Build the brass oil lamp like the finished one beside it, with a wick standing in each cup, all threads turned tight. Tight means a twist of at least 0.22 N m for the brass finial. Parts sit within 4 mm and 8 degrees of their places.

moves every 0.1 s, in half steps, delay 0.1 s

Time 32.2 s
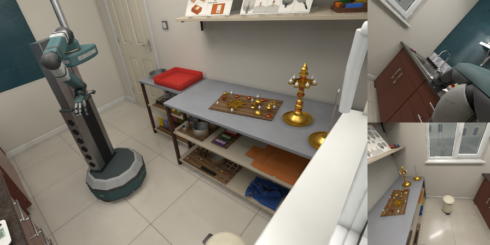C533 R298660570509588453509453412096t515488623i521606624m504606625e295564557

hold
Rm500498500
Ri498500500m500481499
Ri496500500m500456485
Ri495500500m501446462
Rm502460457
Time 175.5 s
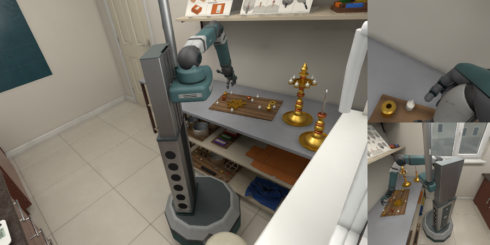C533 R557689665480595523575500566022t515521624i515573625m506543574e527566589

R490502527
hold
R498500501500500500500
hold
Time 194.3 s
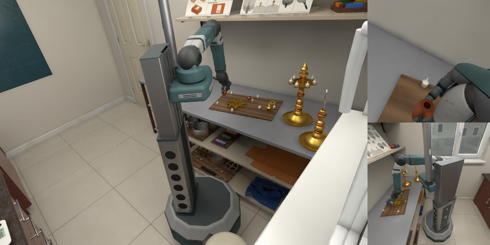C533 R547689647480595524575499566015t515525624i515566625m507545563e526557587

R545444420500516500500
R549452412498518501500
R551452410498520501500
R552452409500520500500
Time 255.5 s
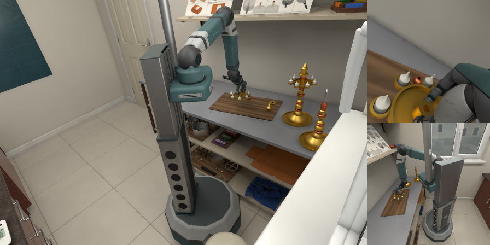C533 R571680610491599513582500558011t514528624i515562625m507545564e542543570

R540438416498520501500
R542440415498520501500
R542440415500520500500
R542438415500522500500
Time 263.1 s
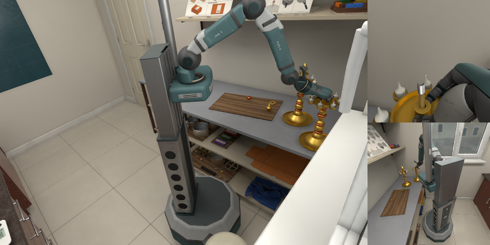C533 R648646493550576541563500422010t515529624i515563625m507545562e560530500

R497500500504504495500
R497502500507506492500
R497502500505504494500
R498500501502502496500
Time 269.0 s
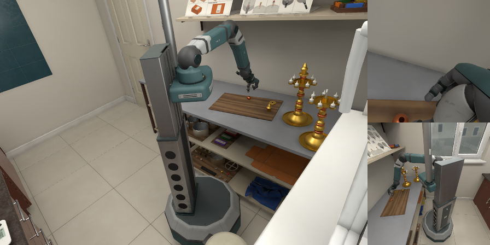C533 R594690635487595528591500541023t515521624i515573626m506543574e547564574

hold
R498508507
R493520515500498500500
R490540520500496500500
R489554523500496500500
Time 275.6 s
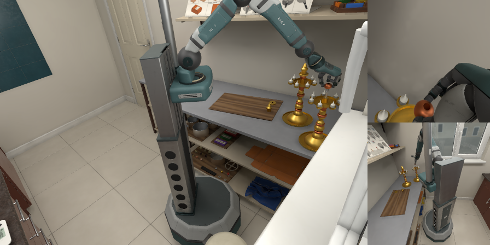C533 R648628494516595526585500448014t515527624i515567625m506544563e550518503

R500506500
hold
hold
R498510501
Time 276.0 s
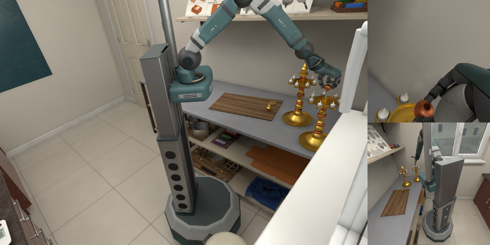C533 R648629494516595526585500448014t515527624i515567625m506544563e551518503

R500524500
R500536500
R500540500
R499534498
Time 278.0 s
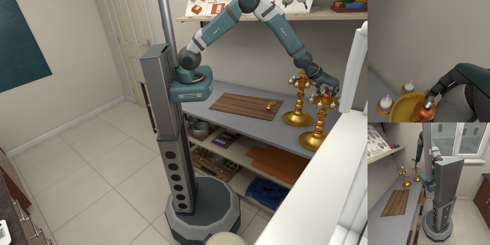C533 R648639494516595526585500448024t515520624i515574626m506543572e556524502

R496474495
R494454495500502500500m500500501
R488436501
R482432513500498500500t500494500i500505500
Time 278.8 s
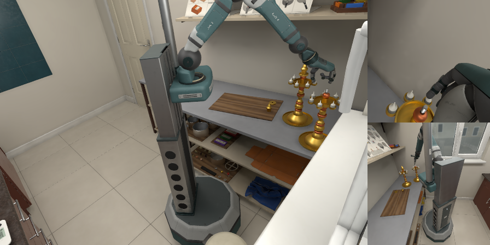C533 R638620506513596525590499457035t515512624i515582626m506543574e541509508

R445474598494476502500
R446476599497474502500
R450482604497474502500
R452490607497472502500
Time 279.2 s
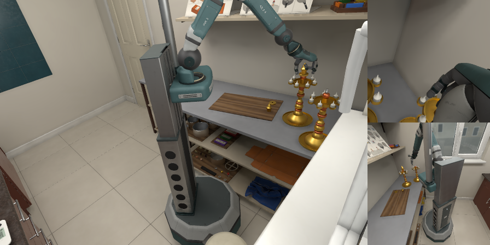C533 R628616523508597523596499472036t515512624i515582626m506543574e532503515

R459506610494470502500
R467520611496470501500
R478538608496470501500
R487554604493470500500
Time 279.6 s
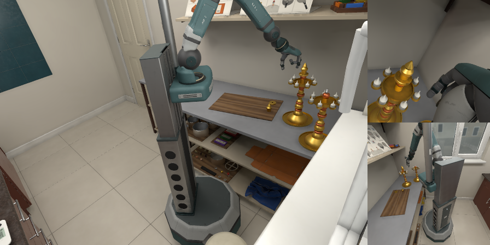C533 R619618545503598521600498493036t515512624i515582626m506543574e531503522

R497566597493472500500
R506576590493474500500
R512582583494478499500
R515586578496480498500
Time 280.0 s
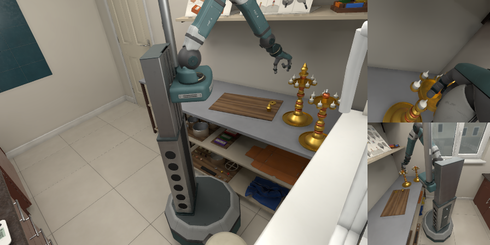C533 R619633564499599515599499514036t515512624i515582626m506543574e543513532

R516588575496480498500
R515588574496482498500
R516586573496482498500
R516586573496482498500
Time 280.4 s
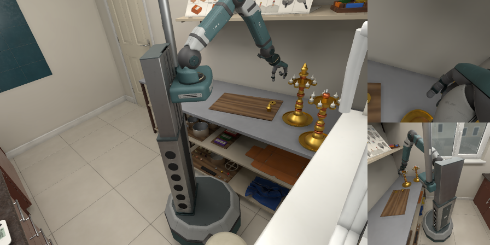C533 R622651580497599511596499528036t515512624i515582626m506543574e553529543

R516588573496482498500
R516588573496484498500
R516586573496484498500
R517586570496484498500
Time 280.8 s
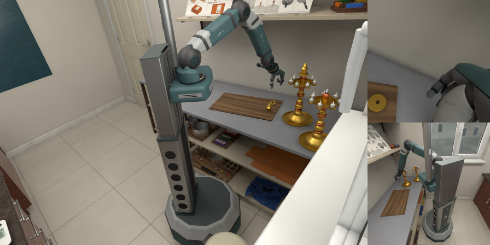C533 R625670595497600507591500540036t515512624i515582626m506543574e559548553

R516580565498486497500
R514572559498486497500
R510554544498490497500
R507534527499494498500
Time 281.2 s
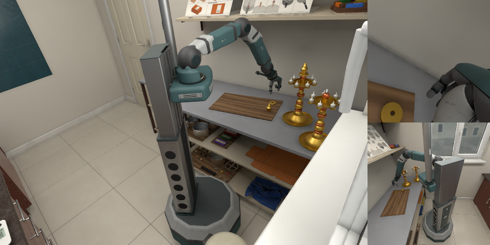C533 R628686609498600503586501550036t515512624i515582626m506543574e560566559

R504516512
hold
R501500502
hold
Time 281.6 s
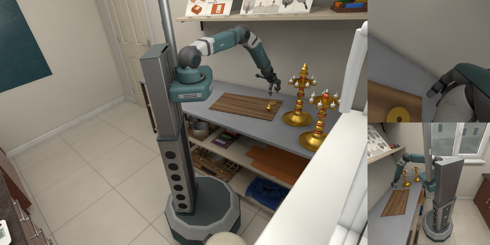C533 R629690611498600503586500552036t515512624i515582626m506543574e560569560

R500502500
R498512501
R498526504
R496548505500498500500
R495564506
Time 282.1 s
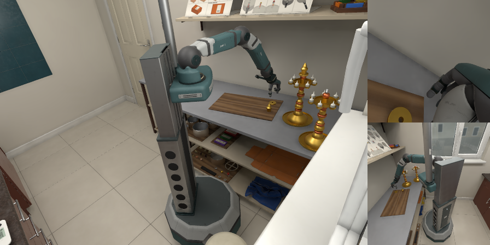C533 R628694612498600503586500552036t515512624i515582626m506543574e560575560

R496564505
R498556504
R498542501
R500530500
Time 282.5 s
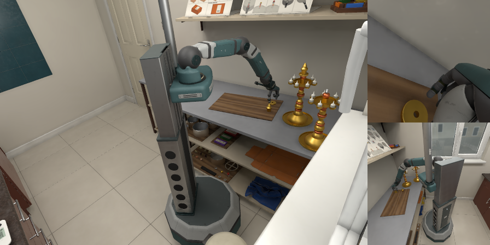C533 R628707613498600503585501552036t515512624i515582626m506543574e559588561

R500516500
hold
hold
Rt500506500i500495500
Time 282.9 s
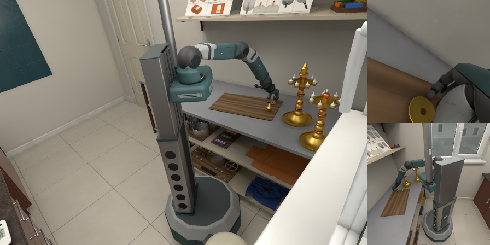C533 R628709613498600503585500552036t515512624i515582625m506543574e559590560

hold
hold
Rt500504500i500495500
Rt500504500i500495500
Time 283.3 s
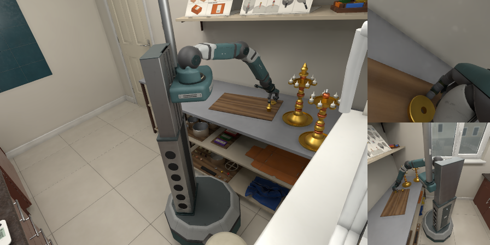C533 R628709613498600503585500552028t515517624i514578626m506543574e559590560

Ri500494500
Rt501500500i501498500
Rt500504499i501494499m500500499
Rt501507499i502491499m500500497
hold
Rt500508499m500500497
Rm500500497
Rm500500497
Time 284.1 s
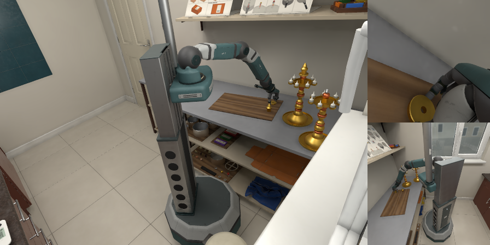C533 R628709613498600503585499552027t515518624i515577625m507543570e559590560

Rt501508499i501491499m500500497
R497500500i500490499m500500497
R496496498t501509499m500500497
R486496491m500500497
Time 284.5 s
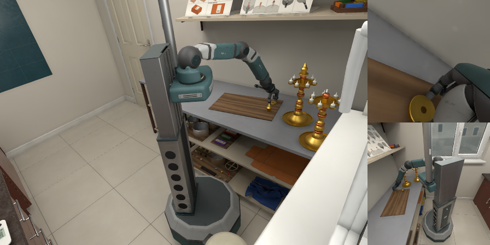C533 R627709613498600503585500552026t515518624i515576626m507543566e559589560

R473496480
R453496467m500501498
R438498456
R429500451
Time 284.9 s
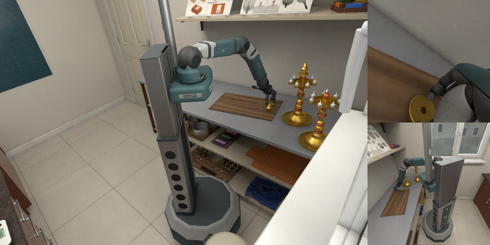C533 R618708606498600503585500552027t515518624i514576626m507544563e560580561

R425500449
R423500450
R423500450
R422500448
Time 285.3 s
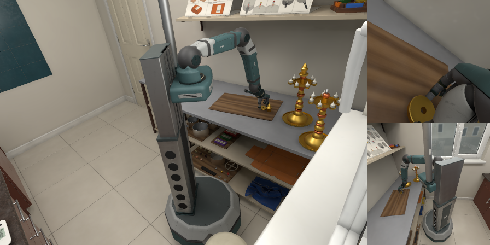C533 R602708595498600503585500552027t515518624i514576626m507544563e560572561

R425500449
R428502449
R431502454
R446500463
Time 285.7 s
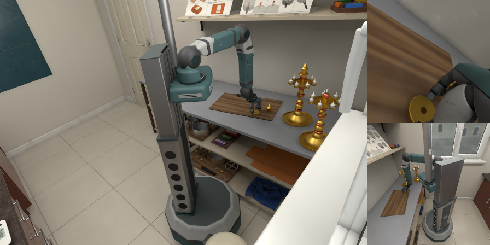C533 R587708584499600503585500552027t515518624i514576626m507544563e559568560

R465500476t500507499i501493499
R483502487t500502500i500498500
R494506495500500500500t500499500i500501500
R499506498502500496500t500497500i500503500
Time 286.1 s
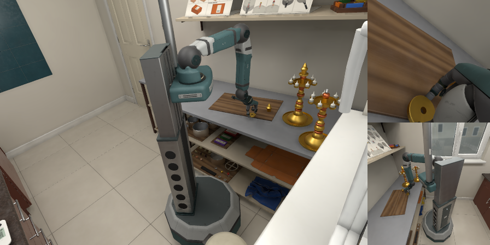C533 R582709581499600503585500552028t515517624i514577626m507544563e560568560

R497506500504500492500t500497500i500503500
hold
Ri500502500
R501502502500500500500i500502500
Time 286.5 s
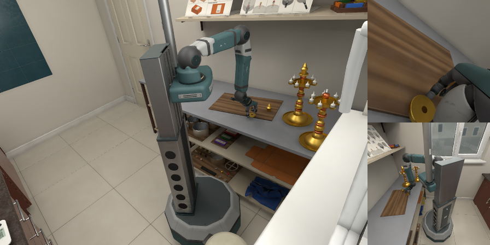C533 R582709581502600506585495552032t515515624i514579625m507544563e560570560

Rt500506500i501495500m500499511
Rt500505500
Rt500505500
Rt500501500i500497500
Rt501505499i501494499m500500499
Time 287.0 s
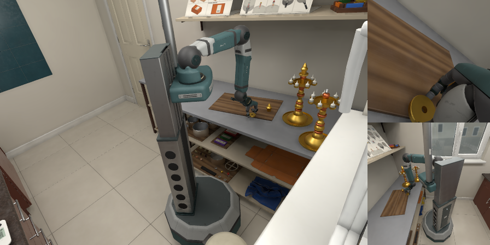C533 R582709581502600506585495552028t515518624i515577626m507543574e560570560

Rt501509499i501490499m500500497
hold
Rt500509499i501490499m500500497
Rm500500497
Rm500500497
Rm500500497
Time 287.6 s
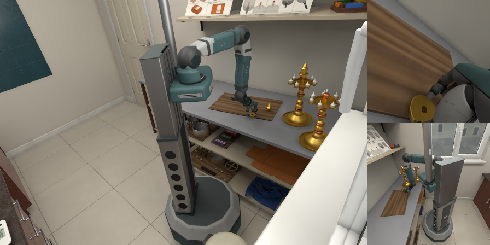C533 R582709581502600506585495552026t515519624i515576626m507543569e560570560

hold
R500496500m500500497
R500486500
R502464499t501510498m500500497
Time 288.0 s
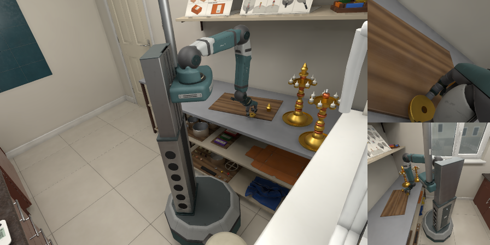C533 R582708581502600506585495552026t515518624i515576626m507543565e559569560

R504444495
R513424483500506500500
R522414466500510500500m500501499
R535418447500516500500
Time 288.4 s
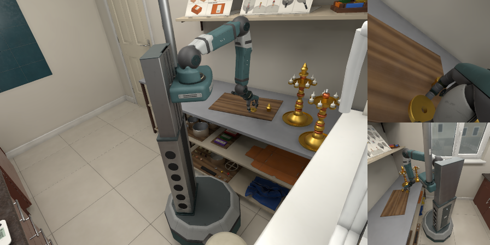C533 R584693577503600505587495549026t515519624i515576626m507544563e559554556

R546426434500520500500
R553432426498522501500
R553434424498522501500
R552434422500522500500
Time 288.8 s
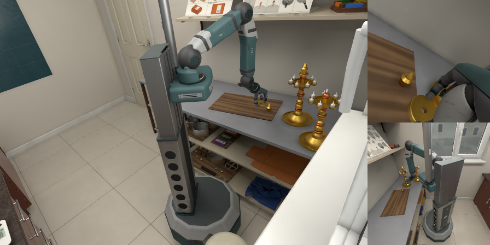C533 R595678563503600505594496535027t515519624i515576626m507544563e560539543

R552434422500522500500
R553434424500520500500
R553434424500520500500
R552434422498518501500
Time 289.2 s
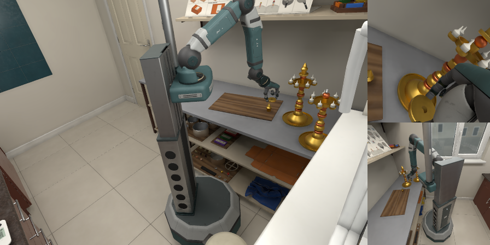C533 R607662545504600505598496518027t515519624i515576626m507544563e556527530

R552432422498518501500
R552432422499518498500
R552434422499518498500
R550434423500518500500
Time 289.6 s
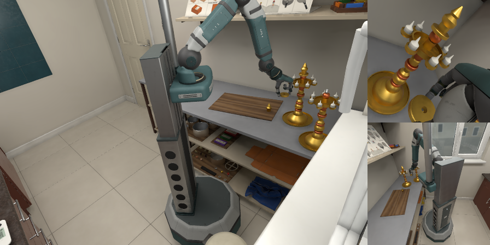C533 R617649531504600504600496507027t515519624i515576626m507544563e551518519

R552434422500516500500
R551436420500516500500
R549438419500516500500
R548446413500516500500
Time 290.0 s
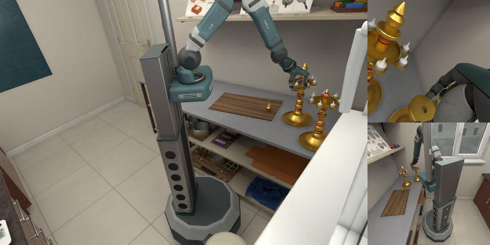C533 R628635515504600504600496494027t515519624i515576626m507544563e546513512

R544452408499516498500
R537462408499516498500
R530470416500516500500
R521482437500512500500
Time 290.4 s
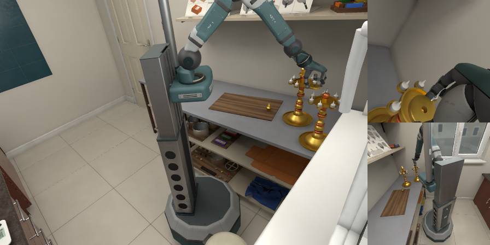C533 R637627497505600503598496482027t515519624i515576626m507544563e545512505

R514490458500506500500
R505496476
R500498490499502498500
hold
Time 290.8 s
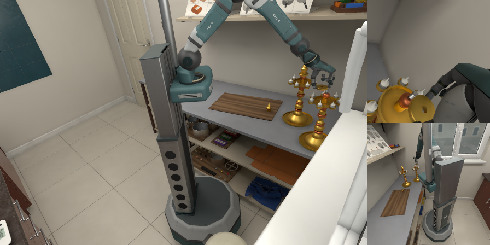C533 R639626491505600503598496479027t515519624i515576626m507544563e545513503

R500498500500500500500
hold
R500500500
R500500500
R507500502
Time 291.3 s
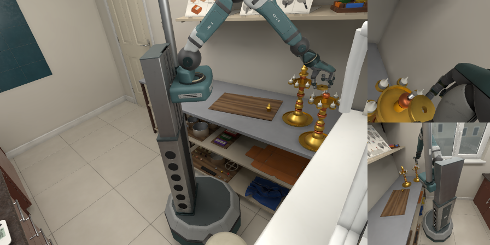C533 R639626491505600503598496479027t515519624i515576626m507544563e545513503

R518502507500498500500
R531504512500496500500
R538504514500496500500
R532504513500496500500
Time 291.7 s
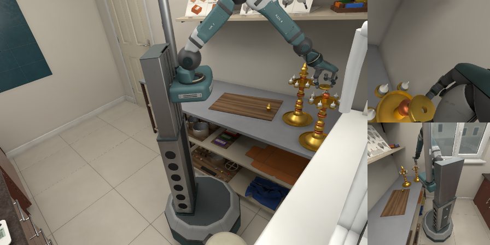C533 R645626493505600503598496481027t515519624i515576626m507544563e549516504

R524504509
R514506505
R504508502
R500508500
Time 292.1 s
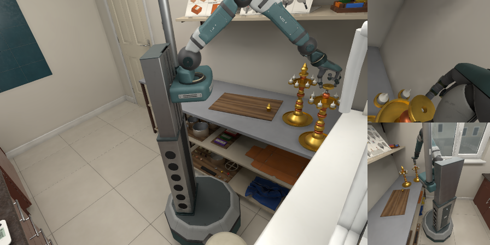C533 R648628495505600503598496482027t515519624i515576626m507544563e551518504

R498510501
R500510500
R500510500
hold
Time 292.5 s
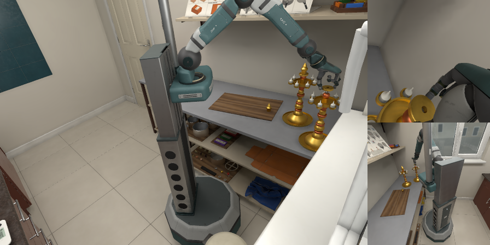C533 R648630495505600503598496482027t515519624i515576626m507544563e552520504

hold
hold
R499508498
R499516498
R500520500
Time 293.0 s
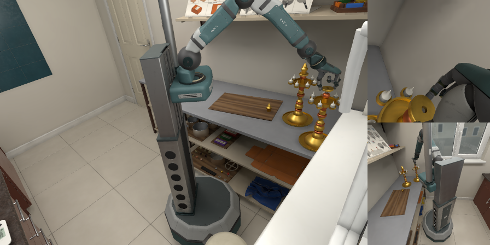C533 R648631494505600503598496482027t515519624i515576626m507544563e553520504

R500518500t502509499m500501500
R500510500
R500504500
hold
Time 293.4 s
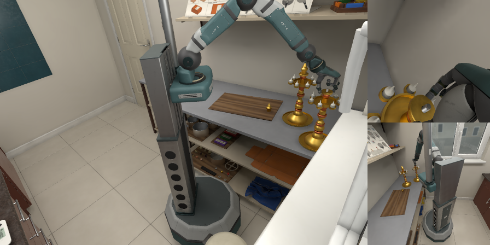C533 R648635495505600503598496482027t516518624i515576626m507545563e554522503

hold
Rt500507499i501493499
Rt500502500i500498500
Rt500499500i500501500
Rt500497500i500503500
Rt500495500i500505500
Rt499493500i500506500m500499505
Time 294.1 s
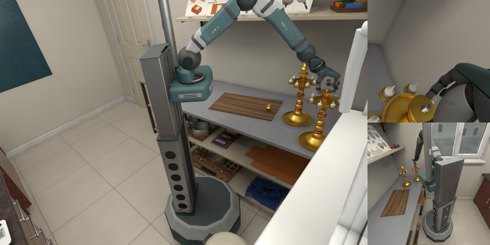C533 R648635495505600503598496482032t516515624i515580626m507545563e554522503

Ri500504500m500498507
Rt499497500m500498508
Rm500500506
R499496498
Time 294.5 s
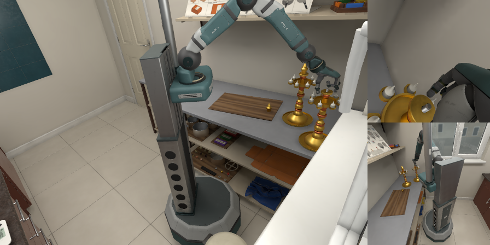C533 R648635495505600503598496482038t515510624i515584626m507543572e554522504

R499490498m500500502
R498472494
R497458490500502500500m500500501
R499454488
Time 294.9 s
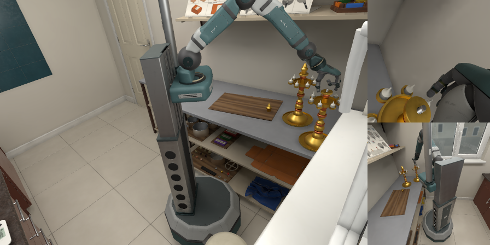C533 R648629493505600503598496481039t515510624i515584626m507543574e551519503

R498462491500502500500
R499480496
R499494498
hold
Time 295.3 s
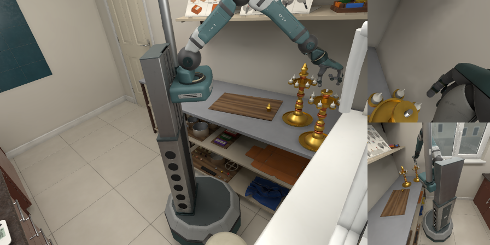C533 R647624492505600503598496480039t515510624i515584626m507544574e549517503

hold
Ri500501500m500500501
Rt500495501i501506501m499501512
Rt500487501i503514501m498512533
Rt500482499i505515499m498541546
Rt500484497i505514497m499554536
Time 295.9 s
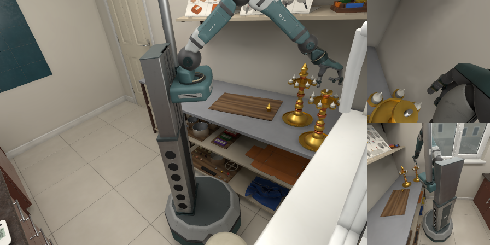C533 R647624492505600503598496480065t515497625i518598626m504557610e549517503

Rt500490498m500543516
Rm500526502
Rm500513499
hold
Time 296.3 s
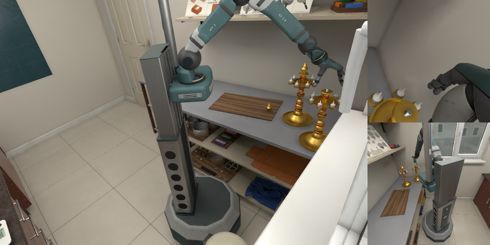C533 R647624492505600503598496480096t515488623i521601626m504604625e549517503

R496500505t500511502i500491500m500488500
R486500515500498500500t500517501m500488500
R468498531500496500500i500491499m500488500
R453498547500492500500t500510500i500492499m500488500
